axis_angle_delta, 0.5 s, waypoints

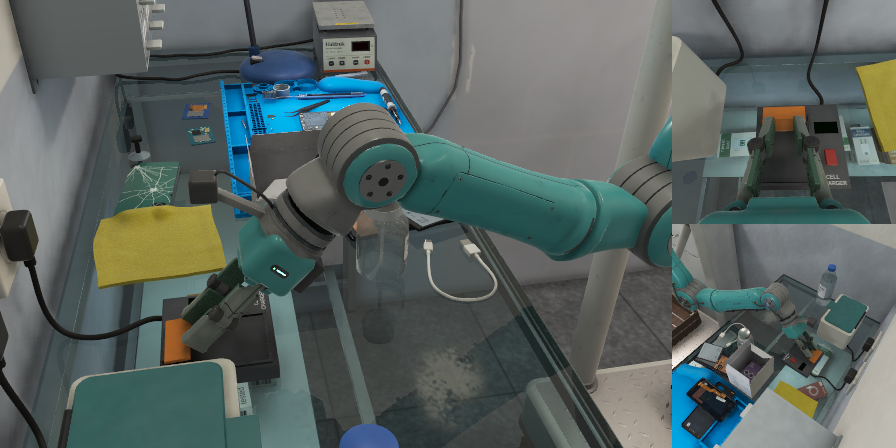R 999 110 46, 70 1 -71, 0 -100 0, 24. Camera 960 638 496, -15 -82 -55, -98 18 0

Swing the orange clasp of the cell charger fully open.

position: 1.4 0.0 1.9; rotation: -0.07 1.00 0.00 5.4; gripper: 2.3
